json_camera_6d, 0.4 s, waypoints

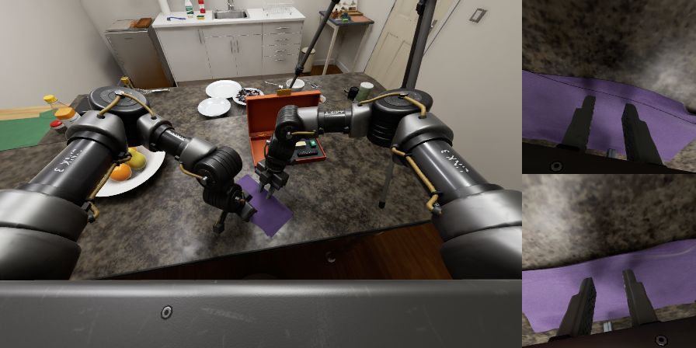R 15 71 657, -23 75 63, 72 56 -41, 31. L -48 126 617, 22 36 90, -72 -57 40, 30. Base. Head 0 54. Camera 603, 0 -59 -81
{"right": {"position": [0.015, 0.071, 0.657], "rotation": [0.653, -0.361, 0.666, 0.723, 0.559, -0.406], "gripper": 0.031}, "left": {"position": [-0.048, 0.126, 0.617], "rotation": [-0.660, 0.739, -0.138, -0.719, -0.567, 0.402], "gripper": 0.030}, "base": [0.000, 0.000, 0.000], "head": [-0.002, 0.944]}

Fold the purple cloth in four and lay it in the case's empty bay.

{"right": {"position": [0.014, 0.080, 0.669], "rotation": [0.653, -0.361, 0.666, 0.723, 0.560, -0.405], "gripper": 0.021}, "left": {"position": [-0.048, 0.134, 0.631], "rotation": [-0.659, 0.739, -0.139, -0.719, -0.566, 0.403], "gripper": 0.021}, "base": [0.000, 0.000, 0.000], "head": [-0.001, 0.944]}
